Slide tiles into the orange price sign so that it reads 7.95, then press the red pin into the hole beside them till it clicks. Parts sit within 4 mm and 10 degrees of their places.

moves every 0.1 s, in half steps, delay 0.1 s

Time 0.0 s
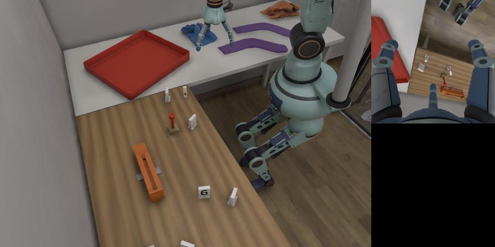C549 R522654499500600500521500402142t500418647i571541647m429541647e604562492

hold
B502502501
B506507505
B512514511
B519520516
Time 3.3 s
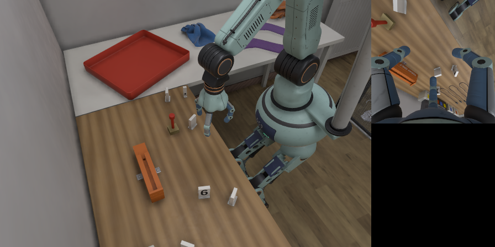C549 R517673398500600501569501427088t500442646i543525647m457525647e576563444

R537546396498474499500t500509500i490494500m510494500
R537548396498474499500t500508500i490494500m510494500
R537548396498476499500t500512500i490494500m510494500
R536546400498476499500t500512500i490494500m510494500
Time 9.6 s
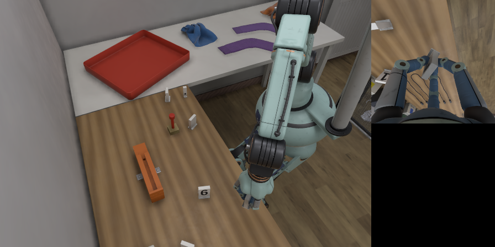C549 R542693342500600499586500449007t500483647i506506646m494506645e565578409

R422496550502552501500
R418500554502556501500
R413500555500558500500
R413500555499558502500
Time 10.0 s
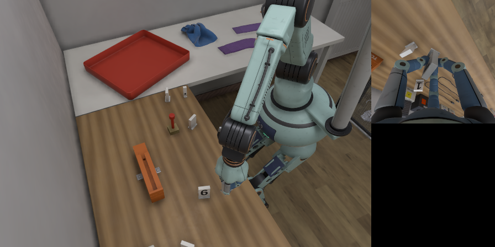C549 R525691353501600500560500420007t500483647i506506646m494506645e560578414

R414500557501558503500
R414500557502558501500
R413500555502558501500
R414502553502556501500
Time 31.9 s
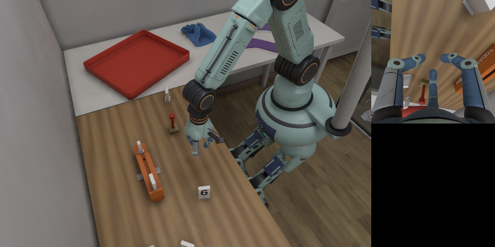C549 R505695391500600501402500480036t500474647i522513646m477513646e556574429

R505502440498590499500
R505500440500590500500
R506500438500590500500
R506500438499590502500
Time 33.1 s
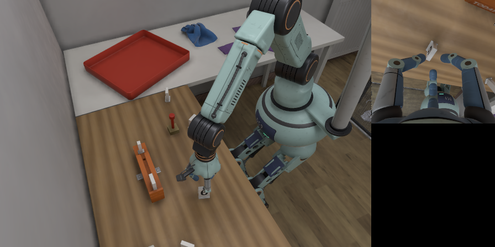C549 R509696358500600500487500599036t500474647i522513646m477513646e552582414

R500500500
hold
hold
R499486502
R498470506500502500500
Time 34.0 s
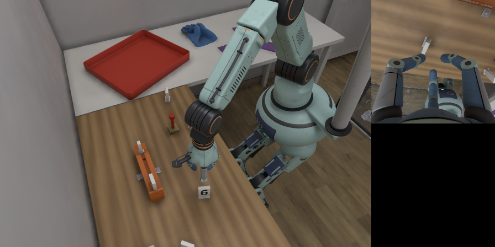C549 R507687365500600500497500600036t500474647i522513646m477513646e555578419

R470500596500536500500
R469500606500540500500
R467500609500542500500
R468500608503542499500
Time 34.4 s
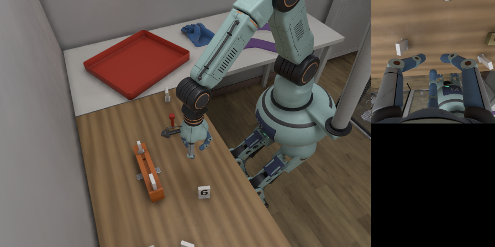C549 R500687386500600499525501597036t500474647i522513646m477513646e556574429

R467500609503542499500
R467500609502542501500
R467500609502542501500
R467500609502542501500
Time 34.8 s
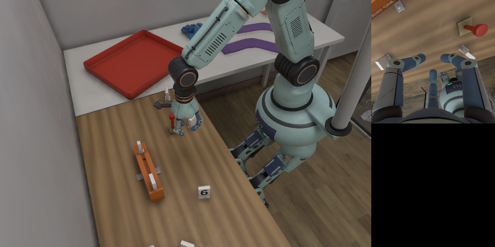C549 R493687410500600499555500584036t500474647i522513646m477513646e556571437

R467500609502542501500
R467500609502544501500
R467500609502542501500
R468500608502542501500
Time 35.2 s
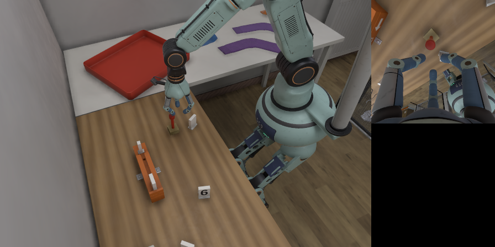C549 R486687434500600499579500561036t500474647i522513646m477513646e555571443

R467500609502542501500
R465500609502542501500
R469500606503540499500
R469500604503540499500
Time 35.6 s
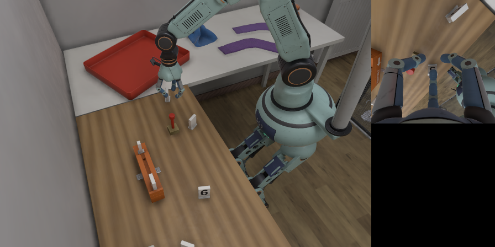C549 R478687458500600499594500534036t500474647i522513646m477513646e550573450

R472504592502536501500
R477510577502530501500
R483526558502522501500
R488540538502514501500
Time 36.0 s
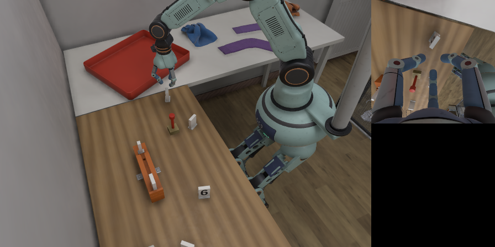C549 R473688477500600500600500509036t500474647i522513646m477513646e543577457

R492540521502508501500
R497528507
hold
R501504498
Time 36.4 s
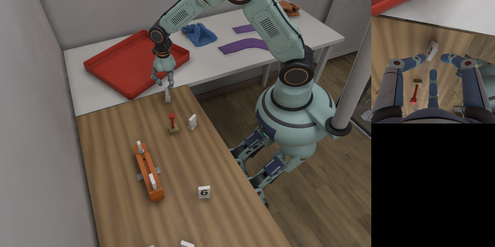C549 R471695481500600500600500503036t500474647i522513646m477513646e538581460

hold
R500500500
hold
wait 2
R500518500
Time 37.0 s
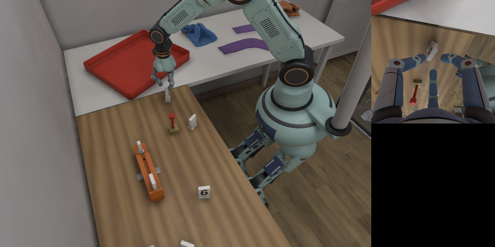C549 R471695481500600500600500504036t500474647i522513646m477513646e538581460

R502538501
R502558501
R500568500
R501556498
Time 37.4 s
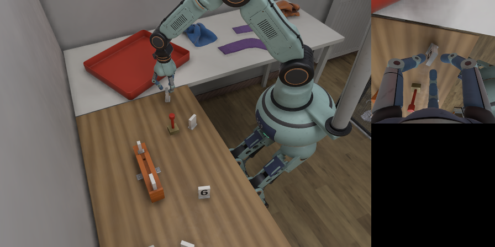C549 R472703481500600500600500504036t500474647i522513646m477513646e535584461

R501536498
R500516500
hold
hold
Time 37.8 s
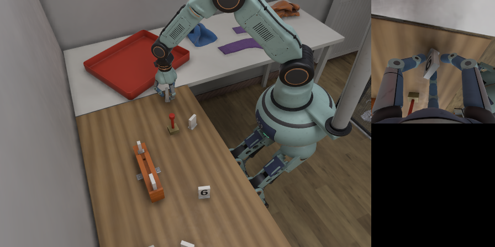C549 R472712481500600500600500504036t500474647i522513646m477513646e530588462

hold
Rt500505500i496498500m503498500
hold
Rt500506500i496497500m504498500
Rt500506500i496497500m504498500
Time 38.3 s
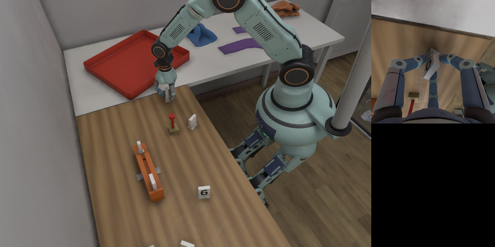C549 R472712481500600500600500504028t500479647i519511646m480511646e530588462

Rt500505500i496497500m504498500
Rt500506500i496498500m504498500
Rt500506500i496498500m504498500
Rt500500499i500499500m504497500
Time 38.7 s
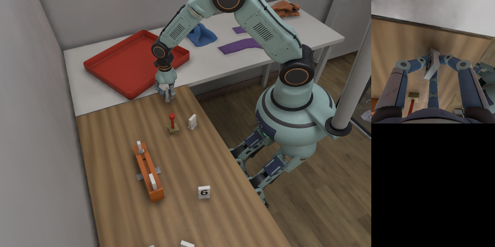C549 R472712481500600500600500504020t500484647i516509647m484510647e530588462

Rt500499499i501500500m504496500
Rm505496499
Rt500502499i499499499m501499499
Rt500506497i494496497m504497497
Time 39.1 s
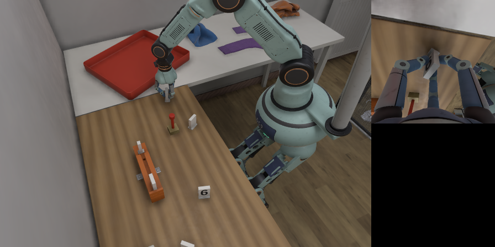C549 R472712481500600500600500504018t500483647i516510647m487508647e530588462

Rt500510496i489494495m509494495
Rt500511495i488492494m512492493
R500492500t500511495i492493495m510492494
R500478500i493493495m509493494
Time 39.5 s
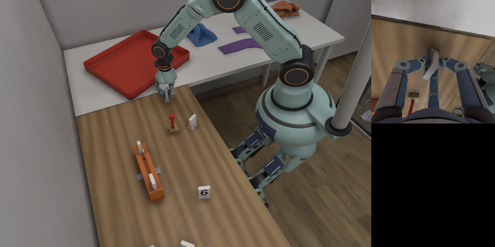C549 R472712481500600500600500504010t500484646i509508644m491508645e530588462

R499456497500498500500m507493495
R498432493500492500500i494494496
R496428483498478499500
R490442470498460499500
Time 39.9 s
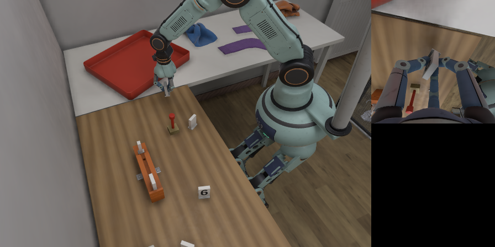C549 R471700480500600500600500508009t500485646i509508644m493508644e535584460

R484466458500444500500
R480486450500432500500
R479498443500424500500
R478500438500418500500
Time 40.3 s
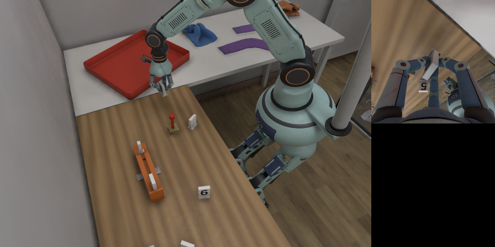C549 R468694470500600500586500551009t500485646i508508644m493508644e538581456

R476500438500416500500
R476500438500416500500m505492496
R478500438498416499500
R478500438498416499500
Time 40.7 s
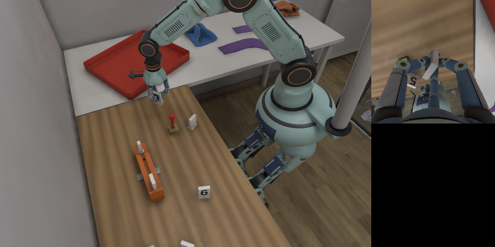C549 R463694457500600501539500592009t500485646i508508644m493508644e536583451

R476500438500416500500
R478500438500416500500t500510496m506493496
R478500438498414499500
R476500438498416499500
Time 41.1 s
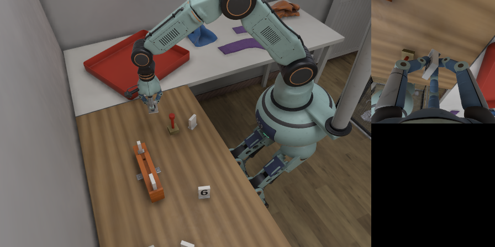C549 R458694443500600501476499597009t500484647i508508644m493508644e533586446

R476500438500416500500
R477498436499414502500
R478500438497416501500
R478500438498416499500
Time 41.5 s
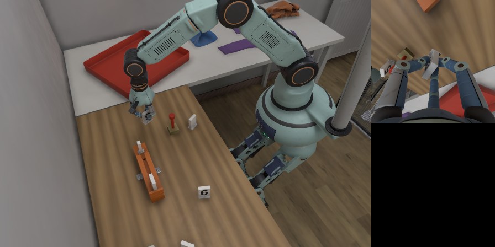C549 R453694429500600500422500563009t500484647i508508644m493508644e530590441

R478500438500416500500
R476500438500414500500
R479500441500420500500
R481500448500430500500
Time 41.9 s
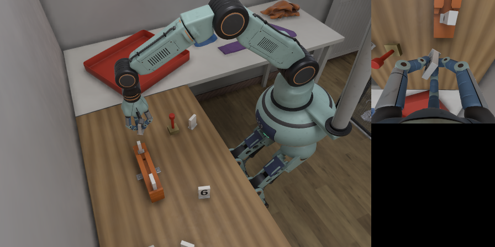C549 R448694416500600500400500504009t500484647i508508644m493508644e526595435

R485502456498442499500
R490506464498456499500
R495510473499472502500
R501516481499486502500
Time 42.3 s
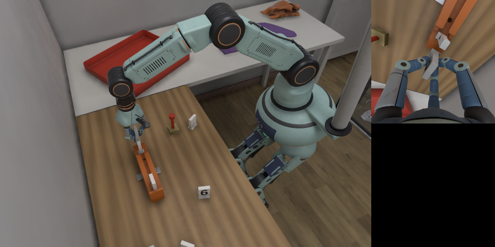C549 R446694406500600500406500465009t500484647i508508644m493508644e523601431

R502514488
R501506496
hold
hold
hold
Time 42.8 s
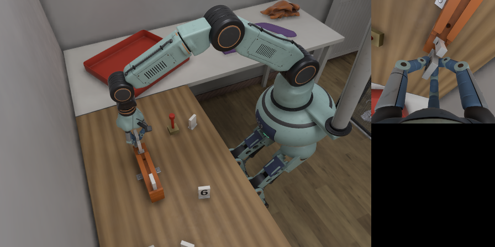C549 R446697404500600500408500461009t500484647i508508644m493508644e523602429

hold
R500506500503500486500
R501514498505500476500
R502518494504500482500
R504512491
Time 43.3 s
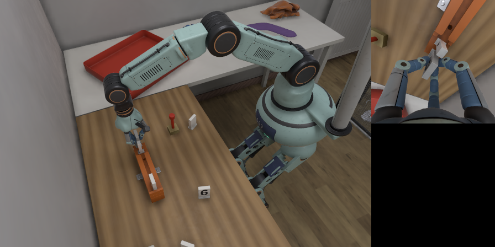C549 R446698404509600502408509462009t500484647i508508644m493508644e519608429

R509504482502500501500
R512502475
R511500470
R512500468
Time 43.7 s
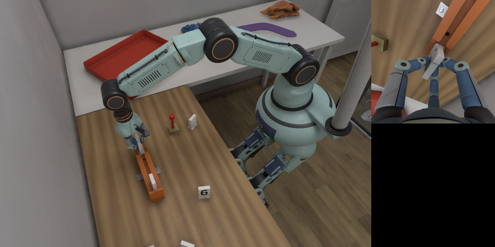C549 R448700401511599503408511462009t500484647i508508644m493508644e519609426

R512498475496500499500
R510496478493500497500
R508498478
R511498472
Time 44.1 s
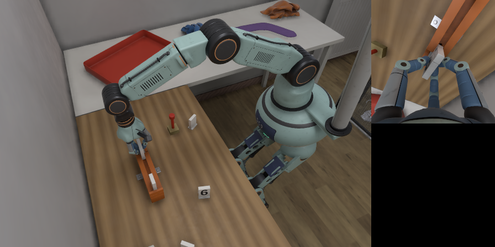C549 R450699395512599501408511461009t500484647i508508644m493508644e520609424

R515500465502500501500
R517500460504500501500t500511494i496494497m505492496
R521500450506500502500
R524500443
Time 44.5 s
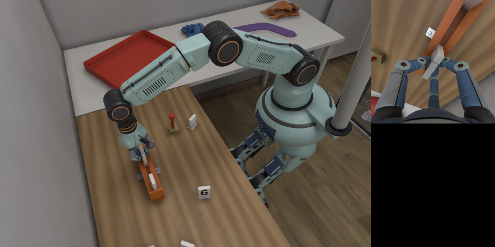C549 R454699387511599502408511461009t500484647i508508644m493508644e521609421

R522500446502500501500
R518500453
R514500463
R511500472
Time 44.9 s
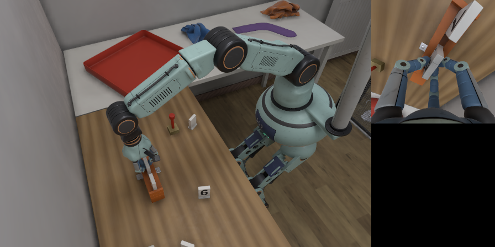C549 R458699376510599504408511462009t500484646i508508644m493508644e523610415

R509500482
R504500489
R502498494
hold
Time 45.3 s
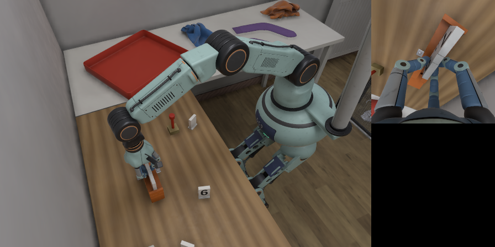C549 R460699371511599504408511462009t500484646i508508644m493508644e524611413

hold
R500500500t500508496i497495498m504494497
Rt500503499i499498499m501498499
Rt500499500i501501500m499501500
Rt500497500i503502500m497502500
Rt500495499i505502500m496502500
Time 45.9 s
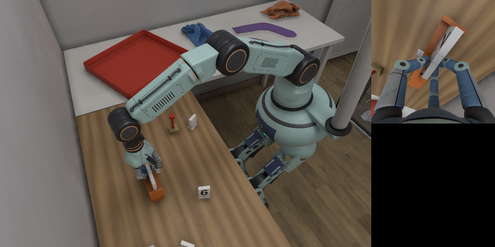C549 R460699371511599504408511462011t500483647i508509644m492509644e524611413

Rt500490499i512505501m488505501
Rt500493500i511504502m488504502
hold
R500498500i504501502
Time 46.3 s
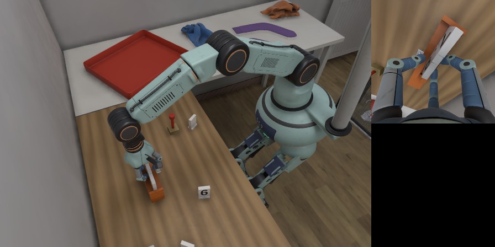C549 R460699371511599504408511462033t500474646i520513645m480513646e524611413

R500486500
R500468500i502500501m498500501
R501444503500498500500
R505426508500492500500m499500500
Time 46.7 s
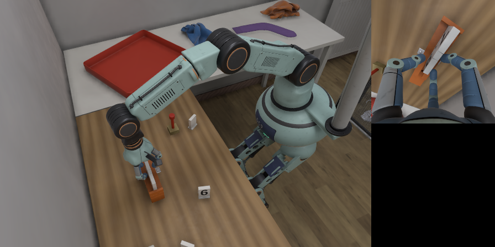C549 R460694371511599504408511462036t500473646i522513647m478513647e525610413

R514430525498478499500
R526446540496464500500
R533470553494450500500
R539488562494442500500
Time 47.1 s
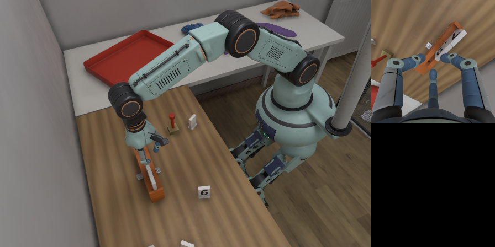C549 R464681378509600503418509443036t500473646i522513647m478513646e530599417

R542498569496436500500
R547500573495432502500
R547500573493430502500
R546498575496430500500
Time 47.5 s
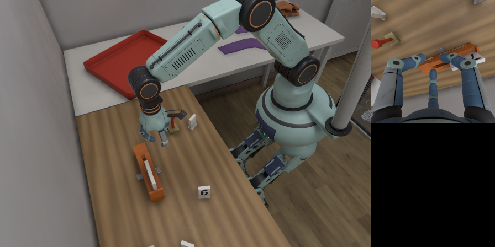C549 R474681393506600502455505411036t500473646i522513647m478513646e539585427

R545498575497432501500
R547500573497432501500
R547500573496430500500
R546500575497430501500
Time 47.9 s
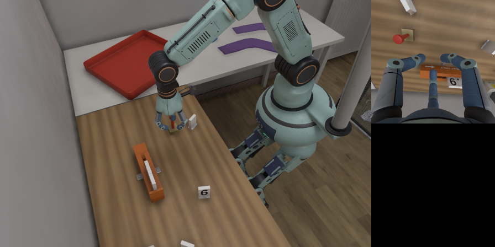C549 R484681410504600501505501400036t500474646i522513647m478513646e550575435

R545498575499430502500
R545498573499430502500
R543500567497434501500
R539504562499440502500
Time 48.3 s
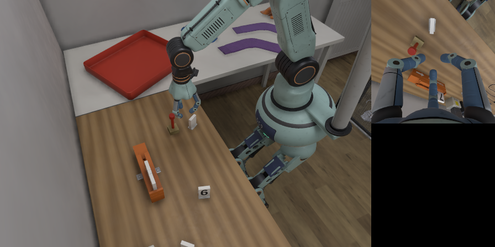C549 R495681428501600500560499420036t500474646i522513647m478513646e563567443

R532520552499450502500
R527538542500460500500
R517554528502474501500
R508560514502488501500
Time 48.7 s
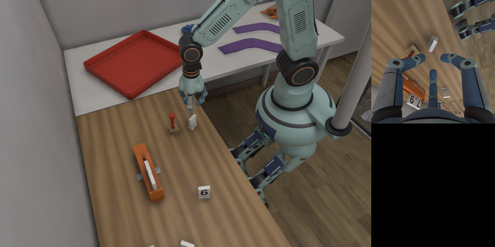C549 R500686437500600500580500440036t500473646i522513647m478513646e565566445

R503548503500496500500
R500528500
R500512500
R500504500
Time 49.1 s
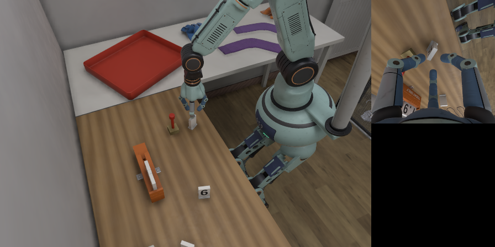C549 R501695438500600500582500443036t500474646i522513647m478513646e559569444

hold
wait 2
R500518500
R501538498
R499558497
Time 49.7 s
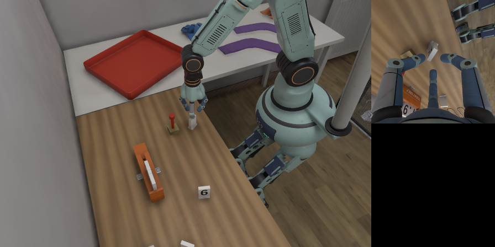C549 R501698438500600500582500443036t500474646i522513647m478513646e556570444

R500568500
R502556501
R502536501
R500516500
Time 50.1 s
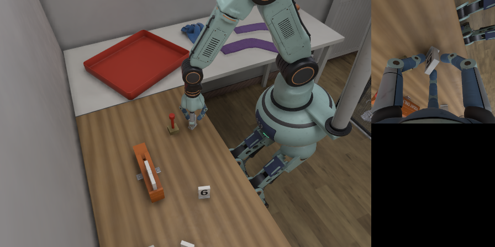C549 R500710437501600500582500443036t500474646i522513647m478513646e548575443

R500504500
hold
hold
Rt500505500i496497500m504497500
hold
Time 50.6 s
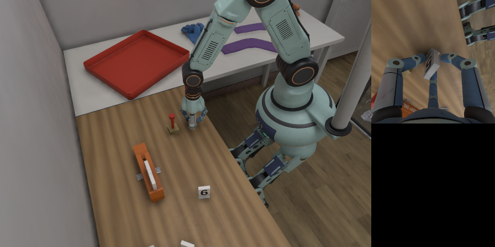C549 R501712437500600500582500443036t500474646i522513647m478513646e547576442

Rt500505500i495497500m504497500
Rt500505500i495498500m504498500
Rt500505500i495498500m504498500
Rt500505500i495497500m504498500
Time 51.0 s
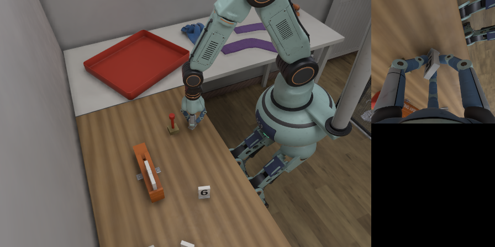C549 R501712437500600500582500443023t500481646i516510647m483510647e547576442

Rt500505500i495497500m504498500
Rt500499500i499499500m505497500
hold
Rm505496499
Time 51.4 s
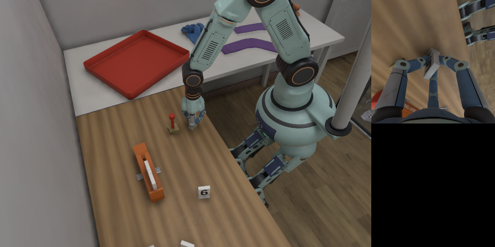C549 R501712437500600500582500443017t500482647i514509647m487508647e547576442

Rt500502499i498498499m502498499
Rt500507498i493496497m505497497
Rt500510496i489493494m509494495
Rt500511495i488492493m511492493
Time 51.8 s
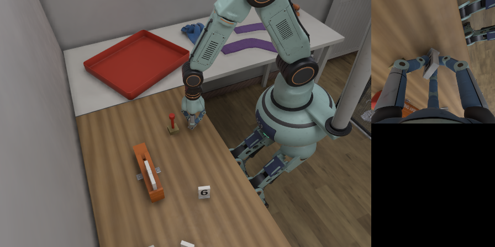C549 R501712437500600500582500443013t500483647i511507646m490507646e547576442

R500498500i491493495m509492494
R500486500t500511495i494493496
R500468500i492493495m509493495
R500440500
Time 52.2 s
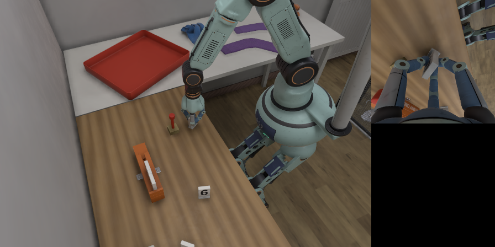C549 R501710437500600500582500443008t500483646i507506645m493506645e548575443

R498418499
R496408499500504500500
R491410495500510500500
R478426485500524500500
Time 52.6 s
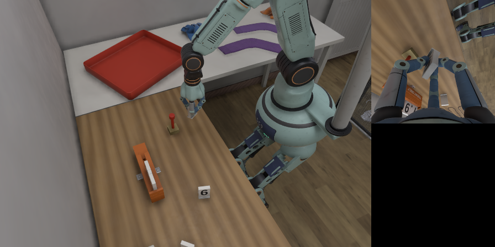C549 R500692437500600500581500441008t500483646i507506645m494507645e560569444

R462446475501542498500
R448472468501556498500
R441492463500566500500
R436500461500572500500
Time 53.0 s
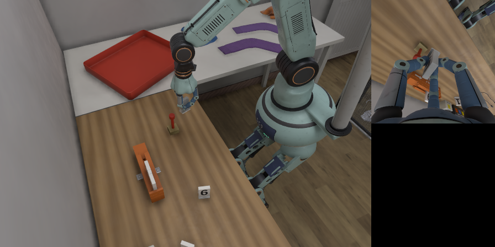C549 R491682431500600500556500417008t500483646i507506645m494507645e562568444

R435502458500576500500
R431502457499578502500m507492495
R431502457499578502500
R433500458499578502500
